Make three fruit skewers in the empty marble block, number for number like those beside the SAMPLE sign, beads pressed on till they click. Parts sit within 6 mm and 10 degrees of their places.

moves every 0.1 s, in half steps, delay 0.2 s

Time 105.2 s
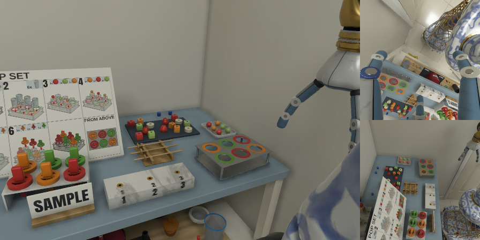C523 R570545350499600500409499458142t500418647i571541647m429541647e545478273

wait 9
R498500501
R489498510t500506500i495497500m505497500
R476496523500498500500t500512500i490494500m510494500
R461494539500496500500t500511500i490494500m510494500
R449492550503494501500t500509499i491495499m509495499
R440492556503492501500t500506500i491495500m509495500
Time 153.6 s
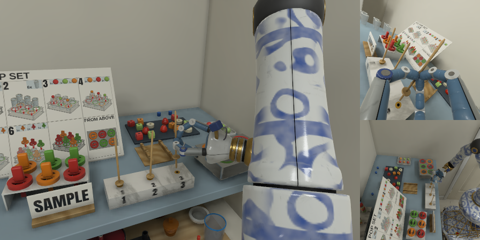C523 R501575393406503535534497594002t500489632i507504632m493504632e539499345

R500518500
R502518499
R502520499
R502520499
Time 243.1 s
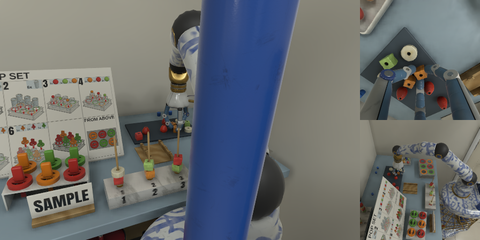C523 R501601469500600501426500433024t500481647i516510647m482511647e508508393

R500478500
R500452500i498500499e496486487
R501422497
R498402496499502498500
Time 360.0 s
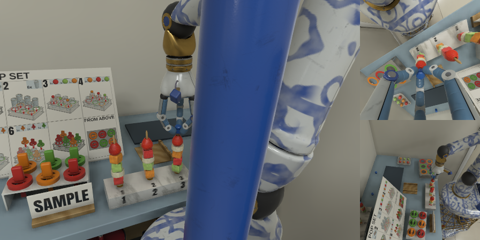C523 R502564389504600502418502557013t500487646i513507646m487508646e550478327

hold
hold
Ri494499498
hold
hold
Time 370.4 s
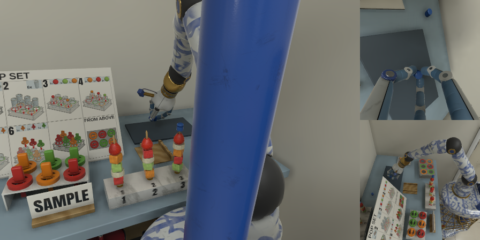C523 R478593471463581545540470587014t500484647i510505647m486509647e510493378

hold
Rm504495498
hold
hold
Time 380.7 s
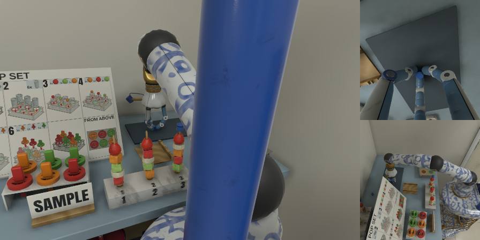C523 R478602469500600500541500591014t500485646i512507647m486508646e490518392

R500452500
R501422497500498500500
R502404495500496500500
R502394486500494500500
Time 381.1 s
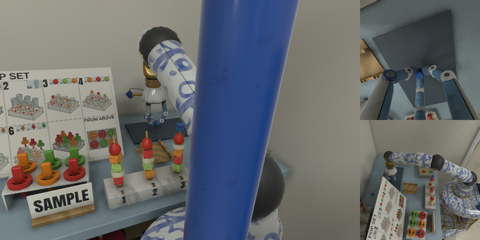C523 R478591469500600500540500591014t500485646i512507647m486508646e491515390

R501394475500490500500e508460471
R502402459498484501500
R503410443497480499500
R504422427499474498500
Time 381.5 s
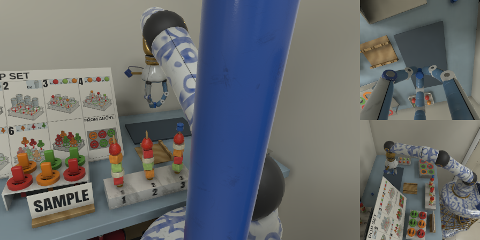C523 R478572464499600501534499594014t500485646i512507647m486508646e493506384

R505434415499468498500
R504448409497464499500
R504462409497464499500m504497498
R504474409497464499500
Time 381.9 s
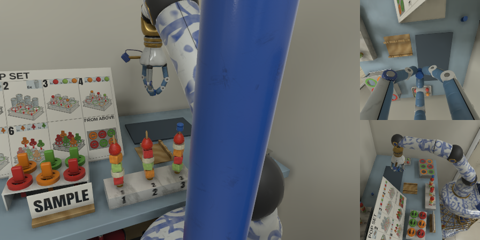C523 R479558448499600501513499599014t500485646i512507647m486508646e498491368

R504480409497462499500
R503484407497462499500
R503488407497462499500
R505494402497462499500
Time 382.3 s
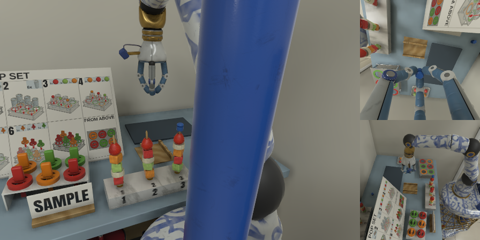C523 R480553429499600501486499599014t500485646i512507646m486508646e508481352

R504498398499462498500
R504500394499464498500
R503504392497466499500
R505508393497470499500
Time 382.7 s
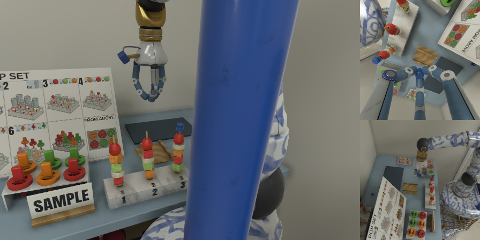C523 R481552408500600501460498592014t500485646i512507646m486508646e525476339

R504512398497476499500
R503512420497482499500
R500512446497488499500
R499508471e521502498
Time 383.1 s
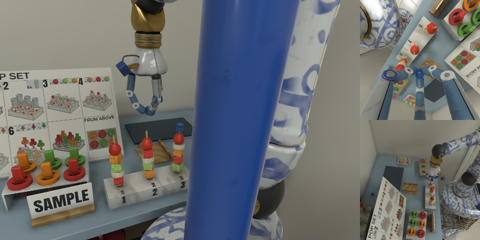C523 R483554387500600501444499583014t500485646i512507646m486508646e540476331

R500504487498498501500
hold
R499500498
hold
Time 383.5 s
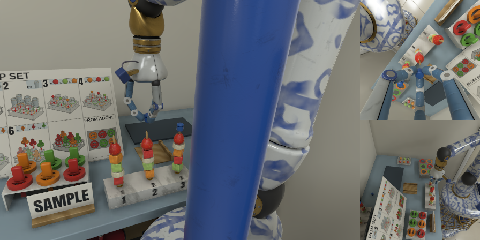C523 R483555383499600500442499582014t500485646i512507646m486508646e543476331

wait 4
R497508499496500495500
R494516501492500493500
R494522501493500495500i496496497
R497524499
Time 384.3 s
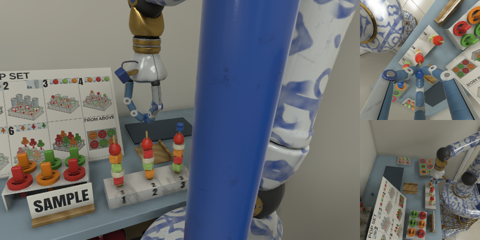C523 R482556383502600498442502582014t500485646i512507646m486508646e540476332

R502522499
R500520500
R500518500m503498499
R502516499
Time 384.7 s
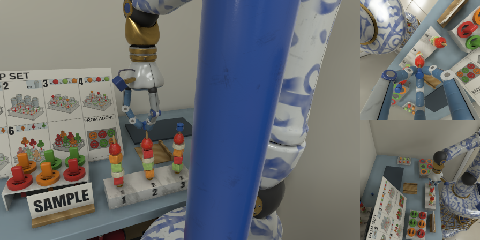C523 R482561383503600496442505582014t500485646i512507646m486508646e537476333

R502514499
R500512500
R500508500
R500506500
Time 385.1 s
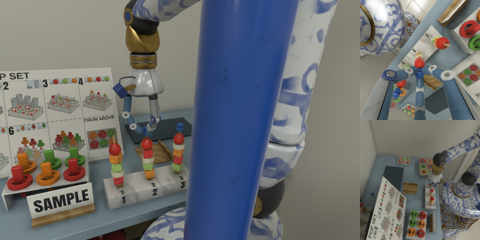C523 R482564383503600496442505582014t500485646i512507646m486508646e537476333

hold
hold
hold
hold
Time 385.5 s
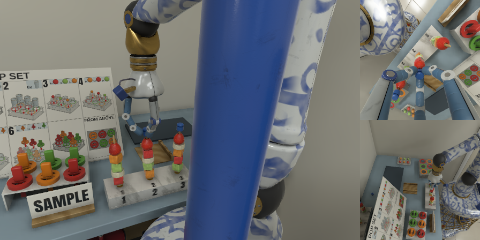C523 R482565383503600496442505582014t500485646i512507646m486508646e536476333

hold
R500496500
R502490499
R502492499
R500494500i496497498m504497498
hold
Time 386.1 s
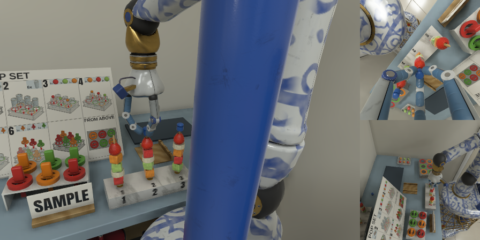C523 R482563383503600496442505582014t500485646i512507646m486508646e537476333

hold
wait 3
R506498499498500496500
R511498499496500493500
R513500500495500494500
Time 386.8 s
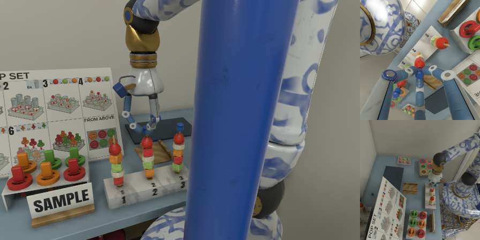C523 R482563383503600496442505582014t500485646i512507646m486508646e537476333

R513502498495500494500
R509506500497500495500
R504508500498500496500
hold
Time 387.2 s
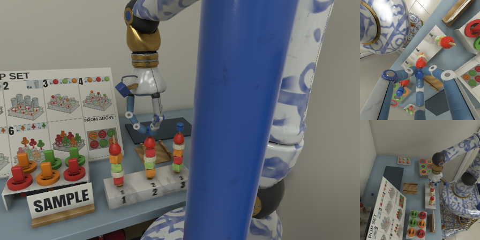C523 R485564383508599493443511581014t500485646i512507646m486508646e535476333

R502502499t500503499i498498499m504498498
Rt500501500i499499500m501499500
Rt500499500i501500500m499500500
Rt500499500i501501500m499501500
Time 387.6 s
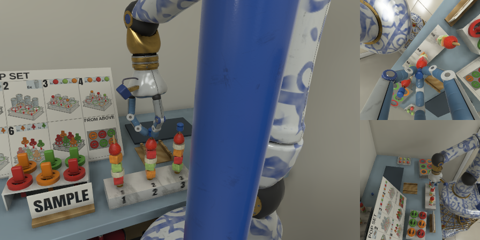C523 R485564383509599492443512581015t500484647i512507646m485508647e535476333

Rt500498500i502501500m498501500
Rt500498500i502502500m497502500
Rt500495500i506503500m495503500
Ri506503500m496502500
Rt500496500
Rm499501500
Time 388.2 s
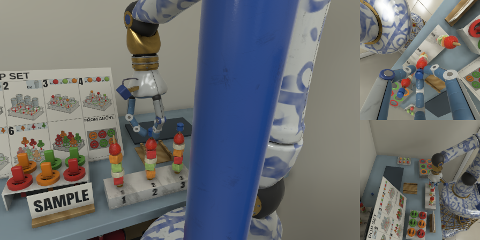C523 R485564383509599492443512581026t500479647i517510646m481511646e535476333

Ri501501501
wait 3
R500474500
R499450503500502500500t500499500i501500500m499501500
R502436513501510502500
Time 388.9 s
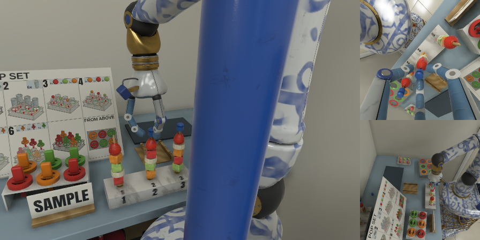C523 R485564383509599492443512581030t500477647i520512647m480511646e535476333

R500438527499522503500
R500454549496530506500
R496474569495536507500
R494492579495538507500
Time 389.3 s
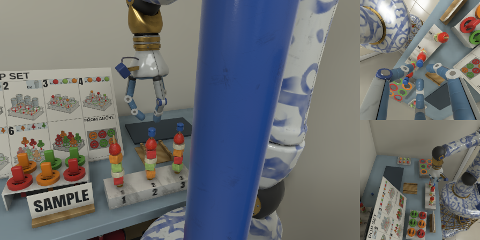C523 R485551386506599491451511587032t500476647i520512647m479512646e535476333

R493500577495538509500
R490504571495538509500
R490506570495538509500
R488510566495540509500
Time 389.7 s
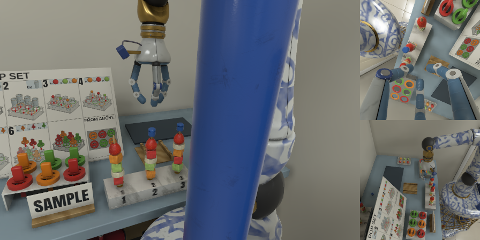C523 R483549402497599486476513596032t500476647i521512647m479512646e522476341

R488510562495540509500
R487510560495538509500
R484512559495538512500
R483512557495538512500e464522540
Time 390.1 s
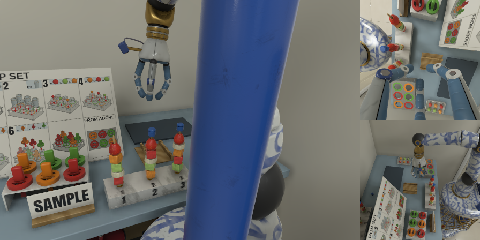C523 R480551416487598484503517599032t500476647i521512647m479512646e512480350

R485512556494538510500
R483512553494538510500
R483512553493538512500
R483512551493536512500
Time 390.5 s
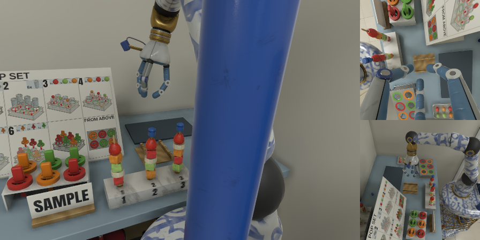C523 R476554428476596484528523593032t500476647i521512647m479512646e505485359

R481512552493536512500
R478514551491538513500
R478514551491538513500
R477514549489536514500
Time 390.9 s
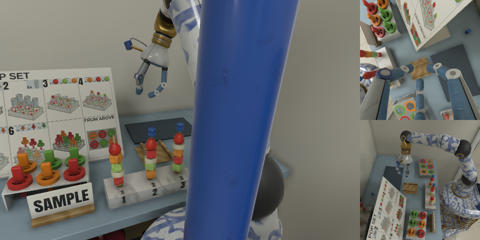C523 R472556439464592485549532581032t500476647i521512647m479512646e502490368

R475516548489536514500
R473518549489536514500
R473518549487536515500
R472520552488534517500
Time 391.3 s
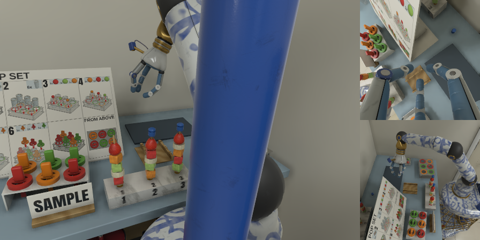C523 R466559449453587488565543563032t500476647i521512647m479512646e501496377

R470522553488534517500
R466526550486534518500
R465530551486534518500
R462536554487534520500
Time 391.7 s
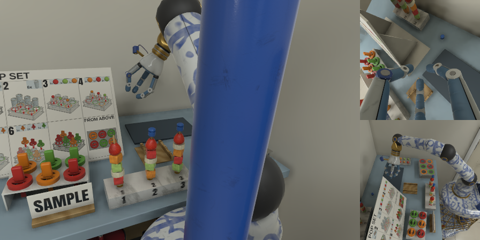C523 R459564461440580493573558538032t500476647i521512647m479512646e500503385

R457542554487534520500e491544536
R454556556486532520500e487554537
R451572555486530520500
R458588550487526520500
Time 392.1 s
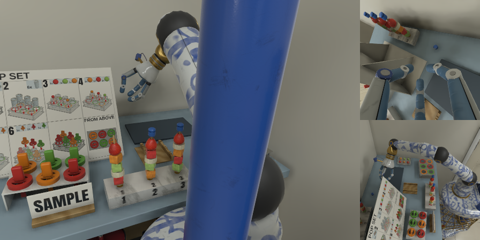C523 R451571471431572499571568517032t500476647i521512647m479512646e498513393

R467594541490520516500
R479580526492514511500
R489558514495510507500
R495530504
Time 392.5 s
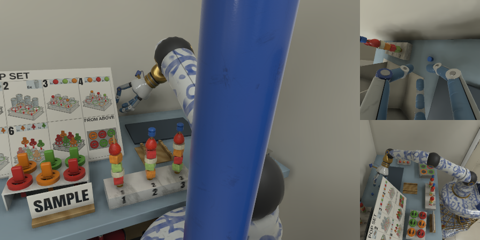C523 R443589481423564504564577499032t500476647i521512647m479512646e498527401

R498514501
hold
hold
R500500500
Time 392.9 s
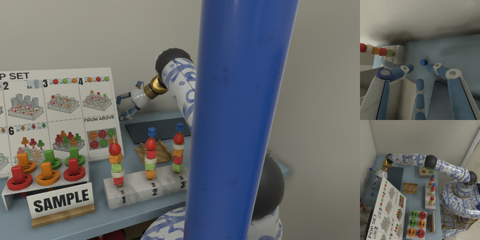C523 R442595482422562506562578495032t500476647i521512647m479512646e498529402

hold
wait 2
R487510504
R472524511
R462532510
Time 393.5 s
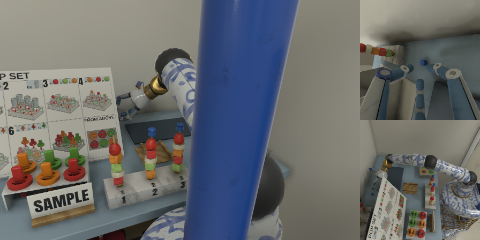C523 R441596483422562506562578495032t500476647i521512647m479512646e498530403

R463530507501502502500
R470522503501502502500
R480516501
R489508501
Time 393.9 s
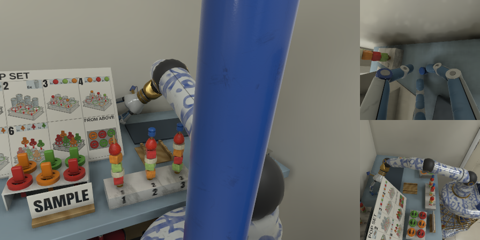C523 R434602484422562506562578495032t500476647i521512647m479512646e496537404

hold
hold
Rt500503500i497499500m502499500
Rt500505500i495497500m504497500
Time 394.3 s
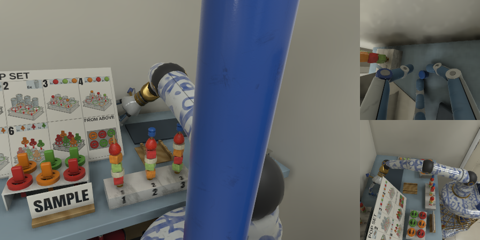C523 R433603484422562506562578495032t500476647i521512647m479512646e496539404

Rt500505500
R500500500t500505500i495497500m504497500
Rt500505500i495497500m504498500
Rt500505500i495497500m504498500
Rt500505500i499500499m501500500
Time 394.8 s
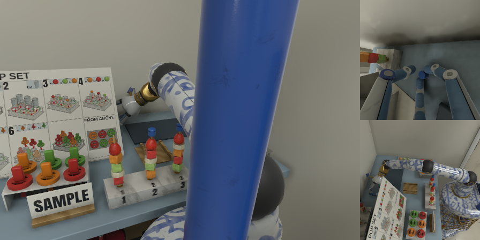C523 R433603484422562506562578495020t500483647i515509647m483509647e496539404

Rt500505500m500501499
Rt500505500m500501499
Rt500505500
Rt500505500
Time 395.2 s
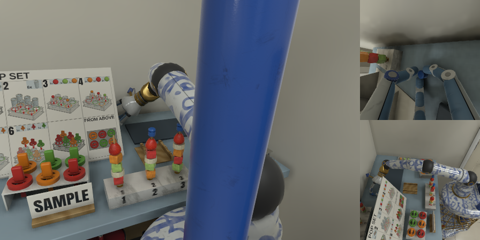C523 R433603484422562506562578495015t500490647i515508647m483509647e496539404

Rt500501499i498499499m502499499
Rt500504497i493496497m507496497
hold
hold
